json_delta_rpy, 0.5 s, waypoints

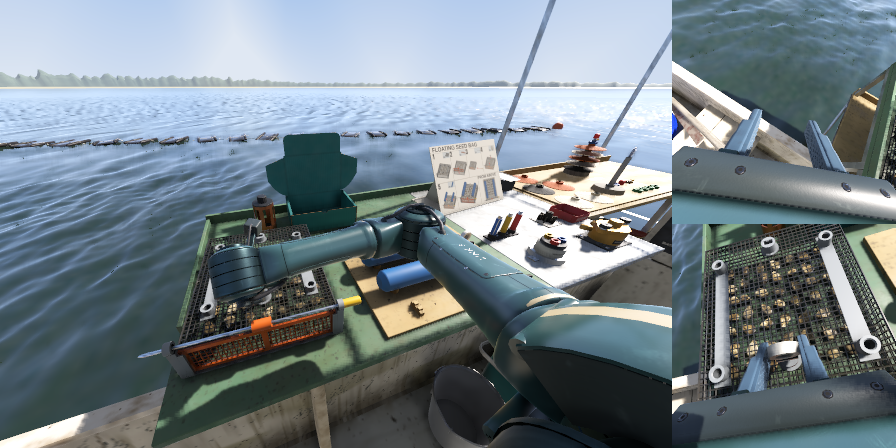R 499 -52 126, 67 -13 -73, -18 -98 1, 35. L 513 404 197, 72 18 -67, 24 -97 0, 56. Base. Head -27 32. Camera 109 -41 486, 76 -39 -52, -46 -89 0

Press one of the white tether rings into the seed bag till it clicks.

{"right": {"position": {"x": 0.0, "y": 0.0, "z": -26.0}, "rotation": {"roll": 0.7, "pitch": 0.1, "yaw": 1.3}, "grip": 0.00}, "left": {"position": {"x": 0.1, "y": -0.3, "z": -0.1}, "rotation": {"roll": 0.2, "pitch": 0.0, "yaw": -0.8}}, "base": {"forward": 0.7, "left": 0.7, "turn_left": 0.0}, "head": {"pan": 0.1, "tilt": 0.0}}
